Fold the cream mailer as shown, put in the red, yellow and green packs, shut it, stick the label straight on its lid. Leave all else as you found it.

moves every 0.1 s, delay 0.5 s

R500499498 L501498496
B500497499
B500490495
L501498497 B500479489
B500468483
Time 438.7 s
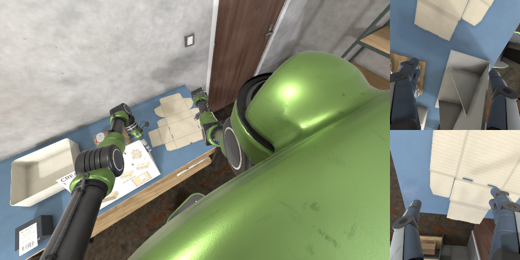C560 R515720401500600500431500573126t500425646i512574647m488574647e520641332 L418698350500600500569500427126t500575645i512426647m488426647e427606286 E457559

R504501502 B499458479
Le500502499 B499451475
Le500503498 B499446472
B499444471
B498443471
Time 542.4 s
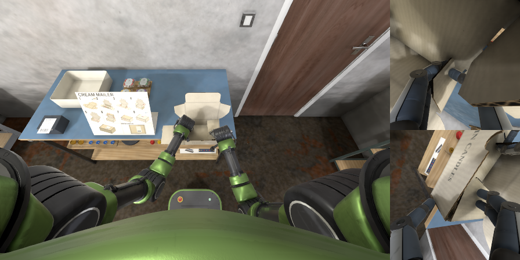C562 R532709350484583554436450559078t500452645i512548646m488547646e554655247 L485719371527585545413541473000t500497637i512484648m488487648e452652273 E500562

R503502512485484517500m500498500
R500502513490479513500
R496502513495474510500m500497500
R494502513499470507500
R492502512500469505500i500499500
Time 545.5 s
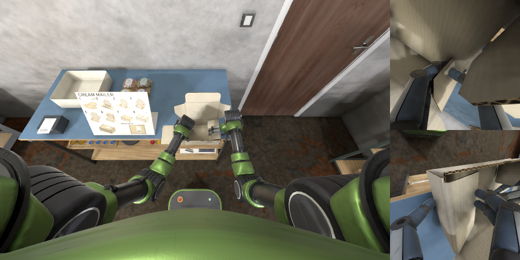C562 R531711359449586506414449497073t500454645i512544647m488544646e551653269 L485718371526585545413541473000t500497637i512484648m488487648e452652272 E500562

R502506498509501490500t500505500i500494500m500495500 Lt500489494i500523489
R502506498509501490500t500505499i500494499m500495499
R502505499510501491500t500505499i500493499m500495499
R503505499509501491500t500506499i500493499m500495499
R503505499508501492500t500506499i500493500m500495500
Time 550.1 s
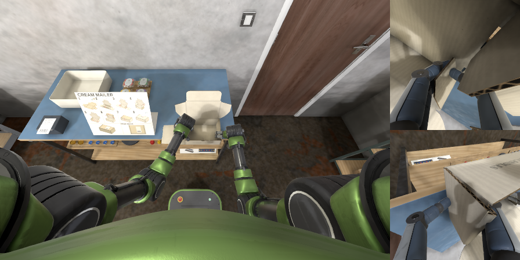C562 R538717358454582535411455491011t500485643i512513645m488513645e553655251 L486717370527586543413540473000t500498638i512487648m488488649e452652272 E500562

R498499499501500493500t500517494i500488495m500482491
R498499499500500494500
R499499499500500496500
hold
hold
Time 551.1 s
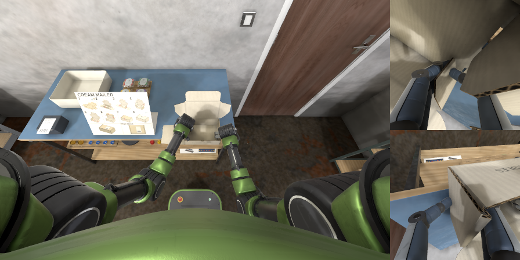C562 R537717358468588534405470490005t500487644i512509644m488509644e552655252 L485717370526586543413540473000t500498639i512486648m488488649e452652272 E500562

R498500498500500492500 L500494501t500503500i500497499m500497499
R499500498500500492500 L500494500t500504500i500497499m500496499
L500491500t500519504i500491498m500488498
R500500499500500498500 L500485499t500528506i500486499m500484499
L499474498t500525505m500487499
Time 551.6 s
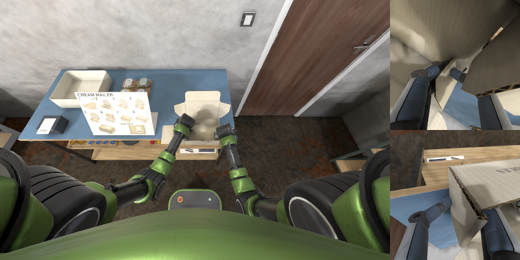C562 R537717358472590534404474490005t500488644i512509644m488509644e552655252 L485717370526586543413540472000t500499639i512485649m488487649e452652272 E500562

L499463497t500514502i500493499m500493499
R500499499501500501500 L498457497t500505501i500498499m500498499
L499458497t500502501
Rt500518491 L504467498499501500500
L511476499497503500500
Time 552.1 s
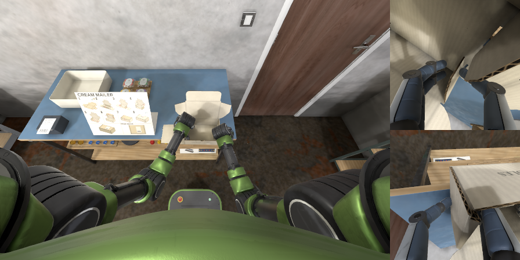C562 R537717357480592534402482490004t500487644i512509645m488508644e552655253 L486714370526586543413540473023t500516643i512476647m488476648e453652272 E500562

L525485501493507501500
L538490503490511501500
L552495505487515501500
L561497506486517501500
L565499507486518501500
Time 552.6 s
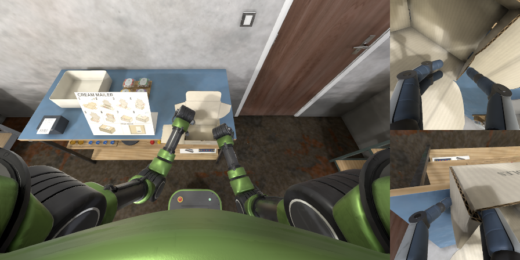C562 R537717358479591535402482490004t500487644i512509645m488508644e552655253 L486698370526587543412540473044t500531646i512470646m488470646e452652272 E500562

L566499507487519500500
L563500507488518499500
L557500506490516499500
L543500504492512499500
L530500502495508499500
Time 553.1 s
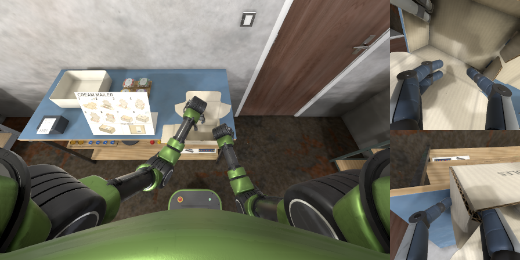C562 R537717358479592534402482490004t500487644i512509645m488508644e552655253 L504696371531592524408535483044t500531646i512470646m488470646e460647283 E500562

L516500501
L507499500499502500500
hold
hold
hold
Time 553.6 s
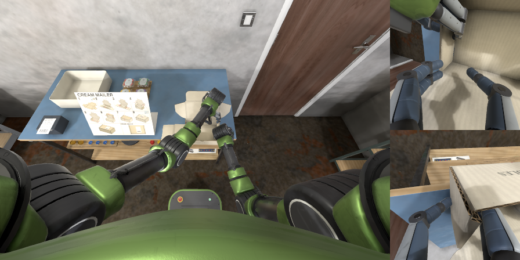C562 R537717357479591534402481490004t500487644i512509645m488508644e551655253 L526696373534594503406534498044t500531646i512470646m488470646e476633299 E500562

hold
hold
L498499498
hold
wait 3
Rt500513495i500493498m500486493
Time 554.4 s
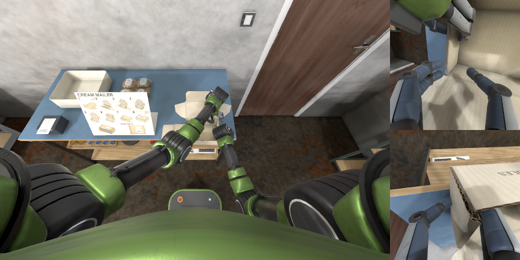C562 R537717357479591534402481490004t500487644i512509645m488508644e552655253 L530696374534594500406534500044t500531646i512470646m488470646e479629302 E500562

Rt500509496i500496499m500489494
Rt500507498i500498500m500492496
Rt500506498i500499500m500494497
Rt500505498i500499500m500495498
Rt500504498i500499500m500495498
Ri500499500m500496499
Rt500505499
Rt500504499i500499500 L499502498
Rm500496499 L499507497500501499500
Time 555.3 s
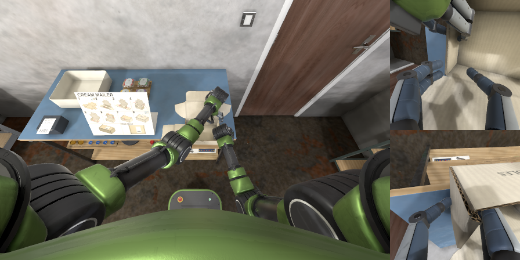C562 R537717357479591535402481490005t500487645i512510645m488509644e552655253 L529696374534594500406534500044t500531646i512470646m488470646e479629302 E500562

L498513497
L498517497
L497518498
L496518498
L496516499
L495517499
L495520499i500502501m500502501
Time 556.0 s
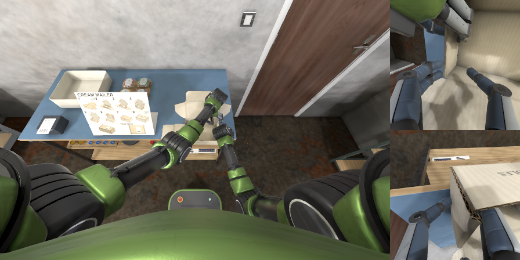C562 R537717357479591535402481490007t500487645i512511646m488510645e552655253 L529699373534594500406534501044t500531646i512470646m488470646e478630302 E500562

Rt500505499 L496523498i500504501m500504501
L496522498i500507501
Li500509501m500509501
Li500511501m500511501
Rt500505498 Li500513501m500512501
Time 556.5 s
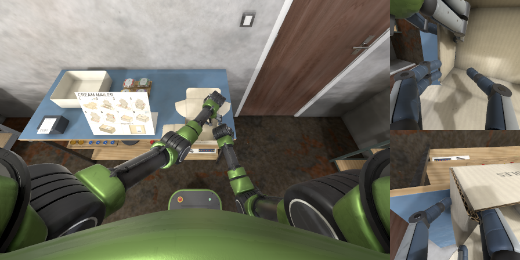C562 R537717358479591535402482490007t500486645i512511646m488509645e552655254 L529703374537593500407536502048t500531646i512466646m488466646e478630303 E500562

Li500514501m500514501
Li500516501m500515501
Li500517500m500516500
Li500518500m500517500
Li500519500m500518499
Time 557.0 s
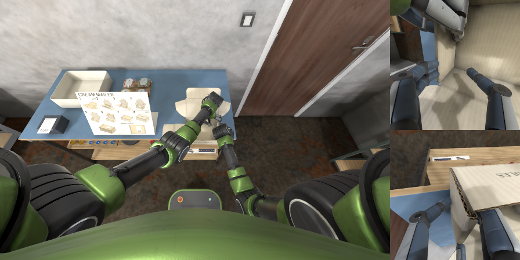C562 R537717359479591535402482490007t500486646i512511646m488509645e552655255 L529704375539592500408539502051t500531646i512462646m488463646e477630304 E500562

L496521497i500520499m500519499
L496523497i500520499
L495524497i500521498m500519498
L494526497i500521498m500520498
Li500522498
Lm500521498
Li500523498m500522497
